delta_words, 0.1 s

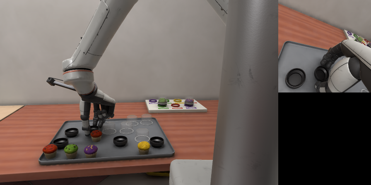R -187 310 725, -10 99 10, 30 -7 95, 55, tips 21 28 177, 34 105 178, 9 105 178, -14 57 94, -31 56 84. Base. Camera 1143, 0 22 97, 100 0 0

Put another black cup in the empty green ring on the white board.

R down 2 tipaway 0t500500500i500500500m500500500r500500499l500500500 B500500500
